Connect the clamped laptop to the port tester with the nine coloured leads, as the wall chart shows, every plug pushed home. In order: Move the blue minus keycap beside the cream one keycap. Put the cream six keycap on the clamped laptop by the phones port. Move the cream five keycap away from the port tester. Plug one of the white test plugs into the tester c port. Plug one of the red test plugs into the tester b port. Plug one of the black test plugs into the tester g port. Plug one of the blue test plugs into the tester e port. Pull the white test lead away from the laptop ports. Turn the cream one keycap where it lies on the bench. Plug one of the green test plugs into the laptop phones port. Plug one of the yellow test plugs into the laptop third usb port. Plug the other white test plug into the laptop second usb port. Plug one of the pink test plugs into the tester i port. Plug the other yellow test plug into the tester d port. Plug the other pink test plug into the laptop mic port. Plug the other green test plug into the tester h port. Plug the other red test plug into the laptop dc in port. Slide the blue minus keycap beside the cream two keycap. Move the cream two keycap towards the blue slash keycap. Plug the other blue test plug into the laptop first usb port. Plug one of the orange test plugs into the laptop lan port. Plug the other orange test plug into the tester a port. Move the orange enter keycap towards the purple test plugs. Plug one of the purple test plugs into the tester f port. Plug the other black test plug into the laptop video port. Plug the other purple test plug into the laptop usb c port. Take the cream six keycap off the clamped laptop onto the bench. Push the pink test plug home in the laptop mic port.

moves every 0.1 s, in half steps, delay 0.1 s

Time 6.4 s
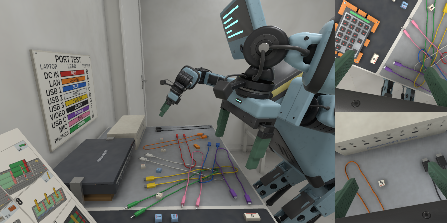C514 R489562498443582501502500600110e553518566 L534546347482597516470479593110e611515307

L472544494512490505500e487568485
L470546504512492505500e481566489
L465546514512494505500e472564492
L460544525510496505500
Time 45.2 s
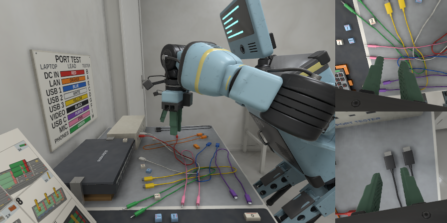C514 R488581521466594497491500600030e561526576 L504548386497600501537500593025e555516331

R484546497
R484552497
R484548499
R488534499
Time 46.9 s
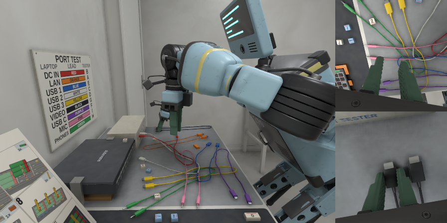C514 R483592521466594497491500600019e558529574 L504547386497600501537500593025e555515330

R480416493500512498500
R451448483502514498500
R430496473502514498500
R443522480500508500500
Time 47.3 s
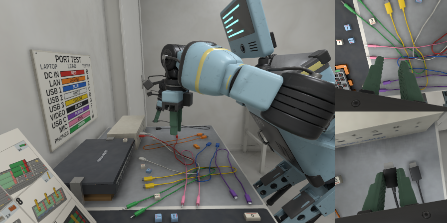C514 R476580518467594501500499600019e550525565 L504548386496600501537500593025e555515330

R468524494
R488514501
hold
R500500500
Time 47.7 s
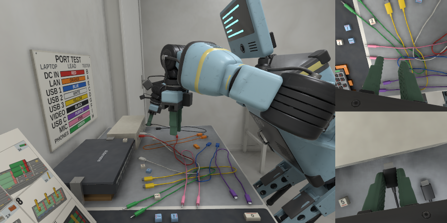C514 R469584516467594501502500600019e548527562 L504548386497600501537500593025e555515330

hold
hold
R498504502
R494506502
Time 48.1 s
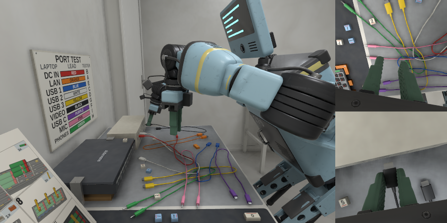C514 R469584516466594501502500600019e548527562 L504548386497600501537500593025e555515330

R494508500
R494508500
R492504501
R490500501
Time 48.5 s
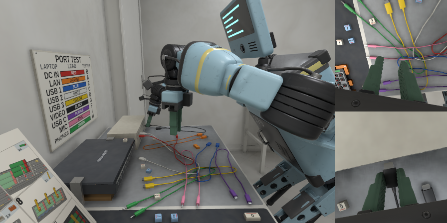C514 R468585516467594501502500600019e547528561 L504548386497600501537500593025e555515330

R488500499
R488500499
R486500501
R484502501
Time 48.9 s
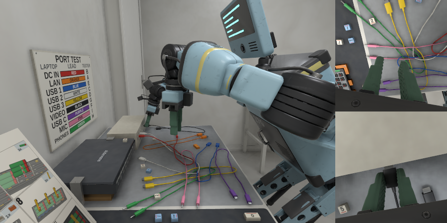C514 R466585516468595501502500600019e546528560 L504548386496600501537500593025e555515330

R482502501
R478502500
hold
hold
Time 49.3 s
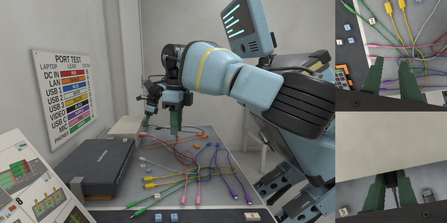C514 R465585516468595501502499600019e545528559 L504547386496600501537500593025e555515330

hold
R492502501
R498502502500500504510
R498502500500500502507
hold
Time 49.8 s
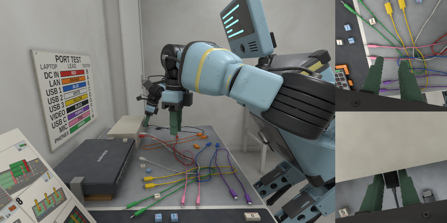C514 R464585516467594501502500600026e546528559 L504548386497600501537500593025e555515330

hold
hold
hold
hold
R500482500
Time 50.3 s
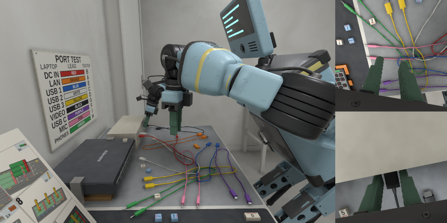C514 R465586516467594501502500600026e546529559 L504548386497600501537500593025e555515330

R504466500500502500500e504478502
R522466494500508500500e510474507
R545476481500518500500
R564484466500536500500
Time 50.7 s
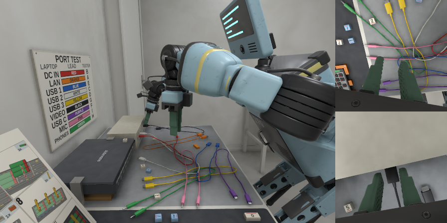C514 R468579515467594503507500600026e547524561 L504548386497600501537500593025e555516331

R577496455500552500500
R580500447500558500500
R582502445500560498500
R582502445500560498500
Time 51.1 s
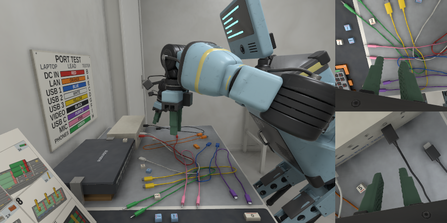C514 R485578505469594515544500590026e546520557 L504548386497600501537500593025e555516331

R582502445500560498500e479482456
R582502445500560498500e477480448
R584502444500562498500
R584502444500562500500
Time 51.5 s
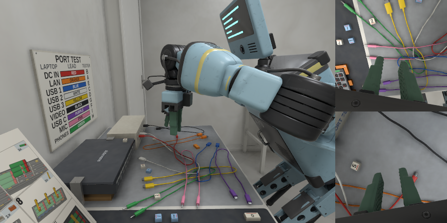C514 R503578493479594527579500561026e541517547 L504548386497600501537500593025e554516331

R584504444500560500500
R584502444500560498500
R584502444500562498500
R584502442500562500500
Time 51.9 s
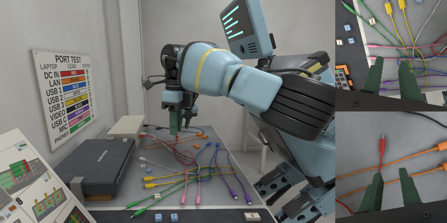C514 R521579480494594534598500519026e537516535 L504548386497600501537500593025e554516331

R584502444500560500500e490492445
R578502447500554498500
R567502453500548498500
R551502463500530500500
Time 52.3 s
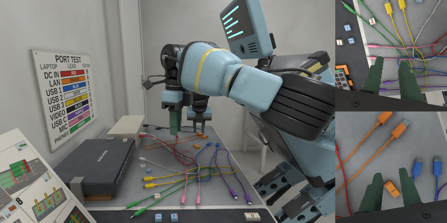C514 R539579468508594533597500476026e535515524 L504548386497600501537500593025e555516331

R536500474500512500500
R519500485
hold
hold
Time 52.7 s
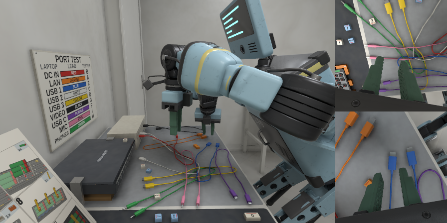C514 R546579463511594533594500467026e535515520 L504548386497600501537500593025e555516331

hold
R500512504500514500500
R499526510500528500500
R501538512498534500500
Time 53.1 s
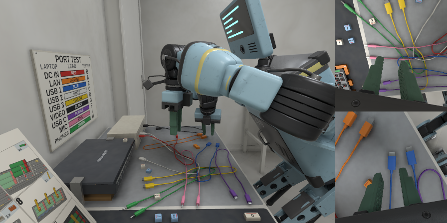C514 R546581463514594532592500460026e534517522 L504548386497600501537500593025e555516331

R505544512498534500500
R507548513500520500500
R509546511500506500500
R506534506
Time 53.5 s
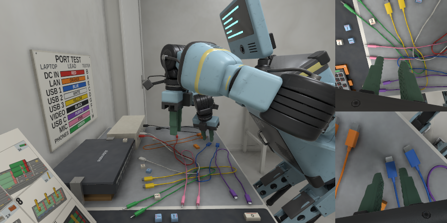C514 R547591466519594528583500444026e534523526 L504548386497600501537500593025e555516331

R504520504
R502508502
hold
R500500500
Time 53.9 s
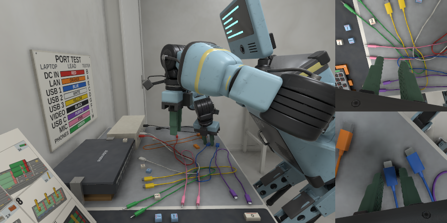C514 R547595467519594528582500443026e533524526 L504548386497600501537500593025e555516331

R500500500500500500474
hold
hold
hold
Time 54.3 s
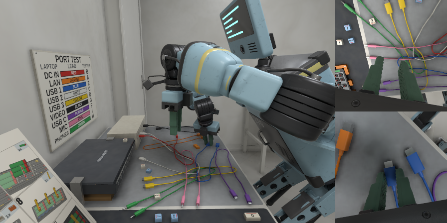C514 R547595467519594528582500443016e533524526 L504548386497600501537500593025e555516331

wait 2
R500482500
R498462500e506472502 Le500500500
R494440504500494500500
R485428507500482498500
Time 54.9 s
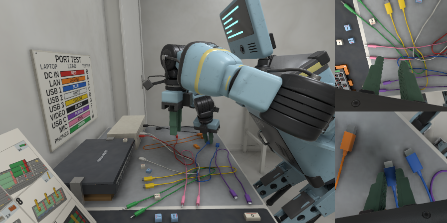C514 R547589467519594528583500444016e534519527 L504548386497600501537500593025e555516331

R463440517500460498500
R438462530500440500500
R425482537500432500500
R419494537500430500500e506498526
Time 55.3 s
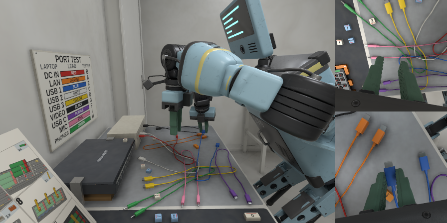C514 R537578472509594532597499476016e536516531 L504548386497600501537500593025e555516331

R417500536500430500500e508498533
R417500536500430502500e510500537
R419502537498430502500
R419502535500430500500
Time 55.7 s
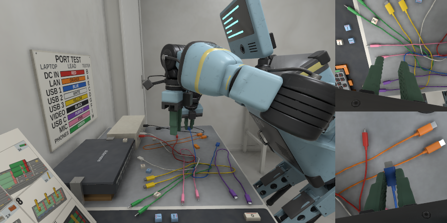C514 R519578480492594532596499528016e538517539 L504548386497600501537500593025e555516330

R420500533500430500500
R420500533500430500500
R420500533500430500500
R422500533500428502500e517504539
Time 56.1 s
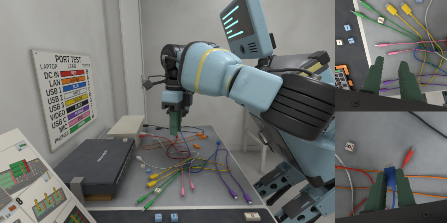C514 R501578488477594524568498573016e541519547 L504548386497600501537500593025e555516330

R422500533498428502500
R422498531498430500500
R422502531500436500500
R424506529500446502500
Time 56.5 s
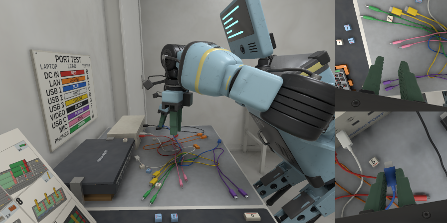C514 R484578495469595508522499598016e544522554 L504548386497600501537500593025e555516330

R436516524500468502500
R449526517
R465526508
R482522503
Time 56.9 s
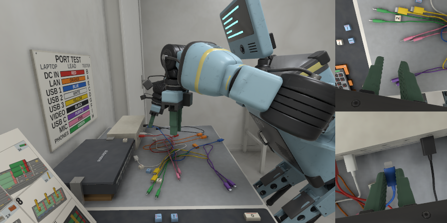C514 R471582500468595502502499600016e542527553 L504548386497600501537500593025e555516331

R492512501
hold
hold
hold
